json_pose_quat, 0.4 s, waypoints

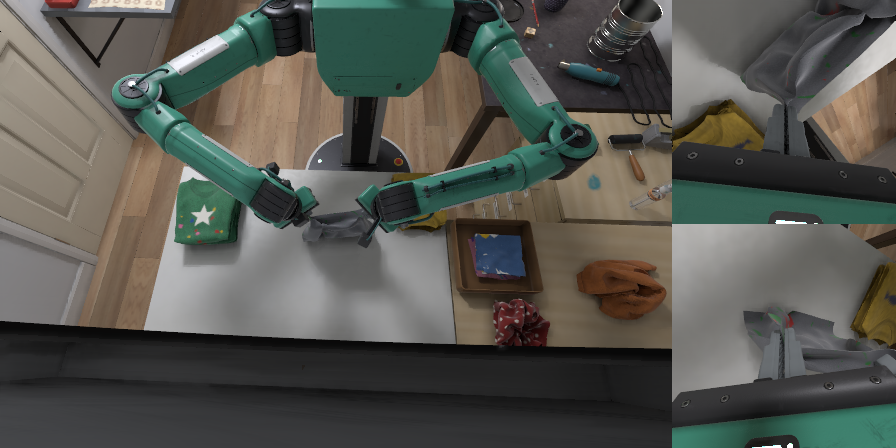R 520 -181 187, -30 21 -93, -46 82 34, 3. L 520 -19 189, -30 -22 -93, -61 -70 36, 2. Base. Camera 865 -86 970, -37 -2 -93, -2 100 -1
{"right": {"position": [0.520, -0.181, 0.187], "rotation": [0.116, 0.262, -0.947, -0.145], "gripper": 0.003}, "left": {"position": [0.520, -0.019, 0.189], "rotation": [0.159, 0.916, -0.353, -0.102], "gripper": 0.002}, "base": [0.000, 0.000, 0.000]}

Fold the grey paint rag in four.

{"right": {"position": [0.557, -0.181, 0.165], "rotation": [0.115, 0.262, -0.947, -0.145], "gripper": 0.000}, "left": {"position": [0.557, -0.019, 0.167], "rotation": [0.159, 0.916, -0.353, -0.101], "gripper": 0.001}}
